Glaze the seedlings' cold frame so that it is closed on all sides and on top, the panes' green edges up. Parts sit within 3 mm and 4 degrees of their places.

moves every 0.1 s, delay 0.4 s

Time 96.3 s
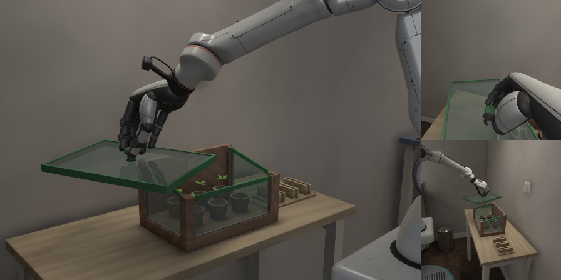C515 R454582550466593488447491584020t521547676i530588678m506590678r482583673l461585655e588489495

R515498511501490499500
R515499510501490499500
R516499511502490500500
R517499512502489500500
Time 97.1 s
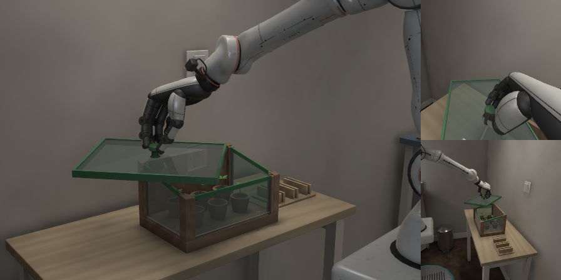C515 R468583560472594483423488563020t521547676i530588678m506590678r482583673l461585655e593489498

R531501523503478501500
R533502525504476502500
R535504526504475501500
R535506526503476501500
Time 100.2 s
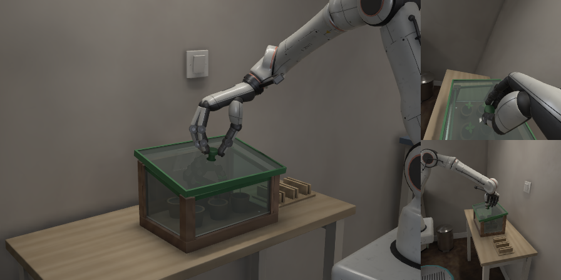C515 R502592585484596479402482490020t522547676i530588678m506589678r482583673l461585655e590497523

R500503501
R500503501
R501503501
R501504500
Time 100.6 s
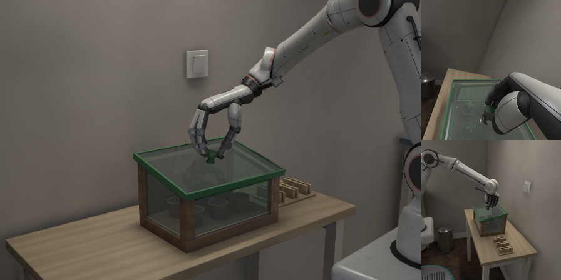C515 R501594585485597479402482488020t522547676i530587678m506589678r482583673l461585655e589498524

hold
Rt502530489
hold
hold
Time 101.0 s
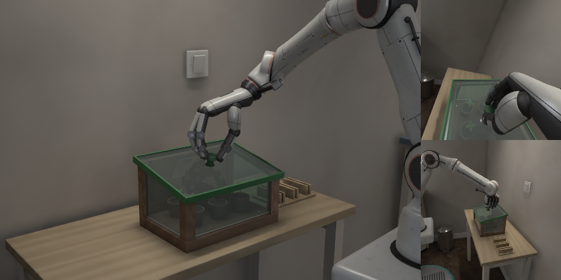C515 R501597585484596479402482489020t522547676i530588678m506589678r482583673l461585655e589498525

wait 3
R500500499t501519494i499488496m500492497
R500499499t500503499i500498499m500499499
Rt500499500i500501500m500501500r500501500l500501500
R501499500t500499500i500501500m500502500r500502500l500502500
Rt500499500i500502500m500502500r500503500l500503500
R501498499t500498500i500502500m500502500r500503500l500503500
R501498499t499492500i500507500m500506500r500510500l500511500
Rt499489500i500508500m500507500r500512500l500513500
R501498499t499493500r500511500l500511500
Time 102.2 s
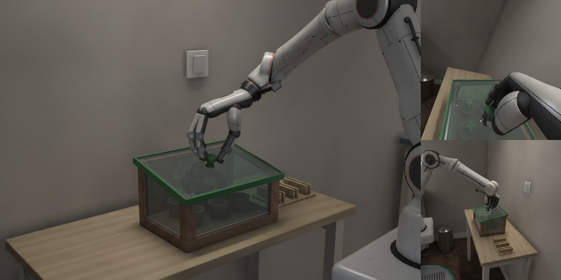C515 R501597585484597479402482488025t523544676i530590678m505591678r482584673l461587655e589498525

Rr500506500
Ri499501500
R501499500
hold
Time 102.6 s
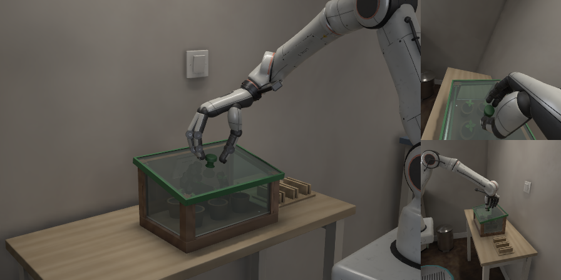C515 R501596585484597479402482488042t521534676i530598678m505598678r482597673l461600655e589498525

hold
R501499499
hold
R501498499t500497500i500503500m500503500r500503500l500503500
R502492498t500492500i500508500m500508500r500509500l500509500
R503485497t500490500i500510500m500510500r500510500l500510500
R505474495
R508467491
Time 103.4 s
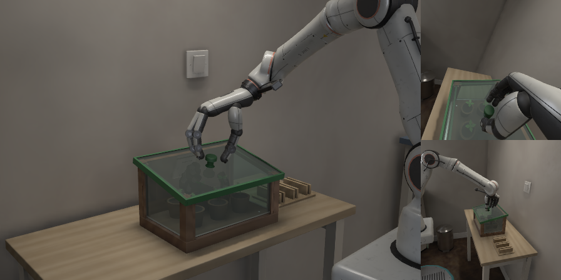C515 R501596585484597479402482488047t521532676i530601678m505601678r482601673l461604655e589498525

R516464485
R524465479
R531468474
R533472472
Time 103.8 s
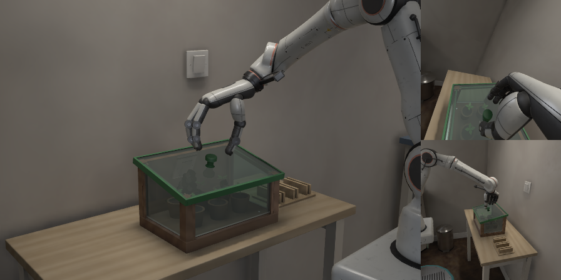C515 R504584582484597479402482489064t521524676i530609678m505610678r482610673l461613655e592495520

R530477474
R526481478
R519486484
R513491490
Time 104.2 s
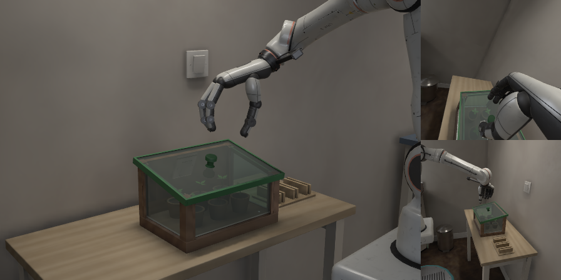C515 R515572572483597480402481489064t521524676i530610678m505610678r482610673l461613655e601489505

R507496495
hold
hold
hold
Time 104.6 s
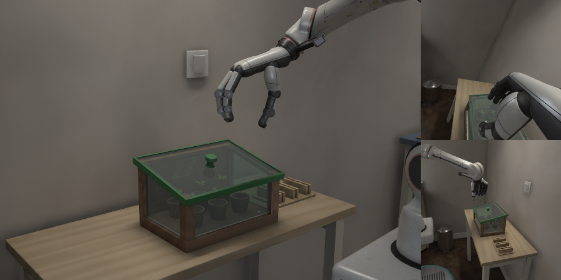C515 R523566565484597480402481489064t521524676i530610678m505610678r482610673l461613655e606486495

hold
hold
hold
hold
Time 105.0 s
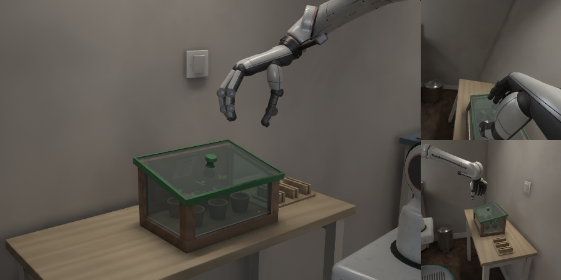C515 R523566565484597479402482489064t521524676i530610678m505610678r482610673l461613655e606486495

hold
hold
hold
hold
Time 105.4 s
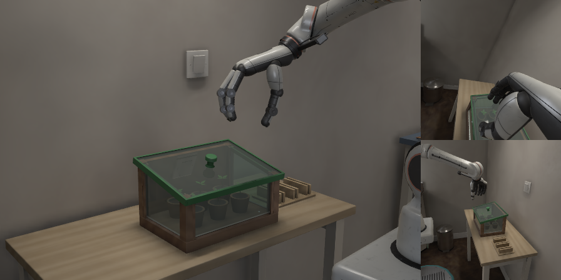C515 R523566565484597479402482489064t521524676i530610678m505610678r482610673l461613655e606486495

hold
hold
hold
hold
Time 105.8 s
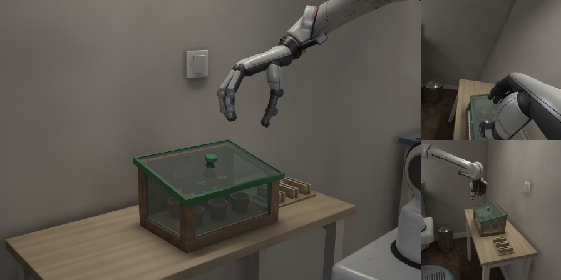C515 R523566565484597479402482489064t521524676i530610678m505610678r482610673l461613655e606486495

done
